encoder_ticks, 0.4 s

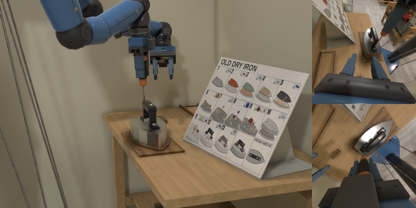R joints -43 22 86 -2 -106 77, 442 111 1018, 3 -1 -100, -56 -83 -1, 30. L joints 19 34 46 43 -108 59, 544 223 989, -20 -76 -62, -97 26 0, 44. Torso joints 841. Base. Camera 72 -1555 1296, 23 95 -22, 97 -25 -3
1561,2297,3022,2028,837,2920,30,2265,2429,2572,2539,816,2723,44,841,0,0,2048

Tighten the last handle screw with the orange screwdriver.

1606,2321,3020,2029,815,2847,1,2264,2430,2569,2538,817,2722,44,841,0,0,2048
